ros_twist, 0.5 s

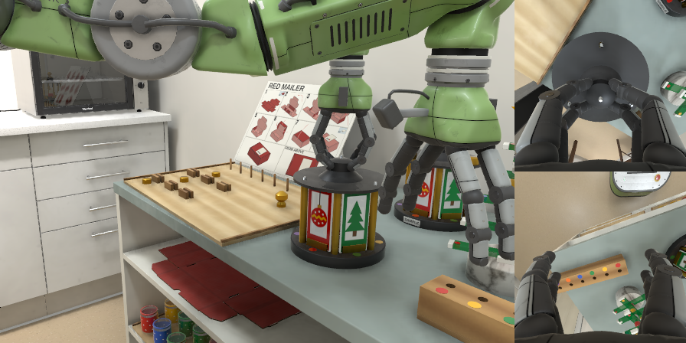R 484 -332 175, 0 0 -100, 0 100 0, 126, tips 18 -74 147, 18 74 147, -18 74 147, -18 -74 147. L 549 -11 168, 0 0 -100, 82 -57 0, 21, tips 19 19 145, 18 -19 146, -18 -19 146, -18 19 145. Base. Camera 135 -702 353, 33 91 -25, 94 -34 1

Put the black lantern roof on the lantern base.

right_twist: {linear: {x: 0.000, y: 0.000, z: 0.000}, angular: {x: 0.00, y: 0.00, z: 0.00}}
right_gripper: {position: 0.126}
right_thumb: {thumb_x: 0.000, thumb_y: 0.000, thumb_z: 0.000}
right_index: {index_x: 0.000, index_y: 0.000, index_z: 0.000}
right_middle: {middle_x: 0.000, middle_y: 0.000, middle_z: 0.000}
right_ring: {ring_x: 0.000, ring_y: 0.000, ring_z: 0.000}
left_twist: {linear: {x: -0.001, y: 0.000, z: -0.003}, angular: {x: 0.00, y: 0.00, z: 0.00}}
left_gripper: {position: 0.024}
left_thumb: {thumb_x: 0.002, thumb_y: 0.048, thumb_z: 0.022}
left_index: {index_x: -0.004, index_y: -0.071, index_z: 0.036}
left_middle: {middle_x: -0.004, middle_y: -0.065, middle_z: 0.031}
left_ring: {ring_x: -0.004, ring_y: 0.068, ring_z: 0.033}
cmd_vel: {linear: {x: 0.000, y: 0.000}, angular: {z: 0.000}}
